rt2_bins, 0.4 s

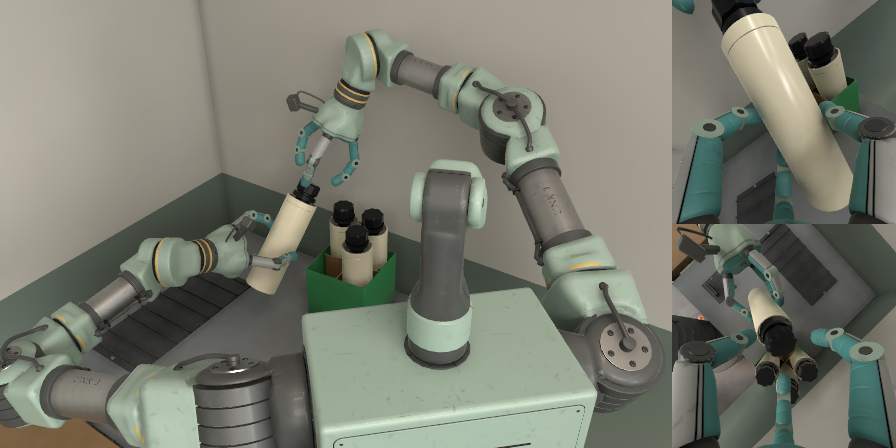R 596 68 1100, 2 43 -90, 89 -43 -19, 70, tips 0 -43 147, 37 22 146, -38 22 146. L 566 159 971, 56 -76 -33, -81 -58 -5, 63, tips 0 51 147, 30 -18 146, -28 -17 145. Base. Camera -463 166 1676, 83 -10 -54, -14 -99 -3

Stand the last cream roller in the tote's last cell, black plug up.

0 120 144 99 132 130 128 128 128 128 128 128 128 128 128 128 128 128 128 128 128 128 128 169 128 128 128 128 128 128 128 128 128 128 128 128
